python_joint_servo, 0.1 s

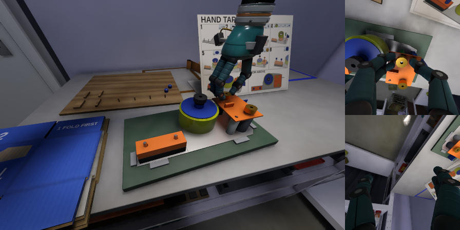R joints 96 86 -66 141 93 -91 8, 344 -250 275, 32 -12 -94, 35 94 0, 126, tips 0 -75 146, 12 74 147, -12 74 147. L joints 92 32 -84 75 -87 78 24, 509 40 98, 0 0 -100, 79 -61 0, 29, tips 0 23 145, 12 -23 147, -12 -24 146. Torso joints 487. Base. Head 28 40. Camera 183 40 254, 68 36 -64, 47 -88 0
right.servo_j([1.675, 1.497, -1.157, 2.461, 1.617, -1.585, 0.136])
right.gripper.move(0.126)
right.move_thumb(0.000, -0.075, 0.146)
right.move_index(0.012, 0.074, 0.147)
right.move_middle(-0.012, 0.074, 0.147)
left.servo_j([1.604, 0.554, -1.467, 1.310, -1.522, 1.369, 0.417])
left.gripper.move(0.029)
left.move_thumb(0.000, 0.023, 0.145)
left.move_index(0.012, -0.023, 0.147)
left.move_middle(-0.012, -0.024, 0.146)
torso.move(0.487)
base.move(0.000, 0.000, 0.000)
head.move(0.487, 0.697)

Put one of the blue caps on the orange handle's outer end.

left.servo_j([1.608, 0.558, -1.464, 1.313, -1.519, 1.372, 0.418])
left.move_middle(-0.012, -0.023, 0.146)
head.move(0.487, 0.696)
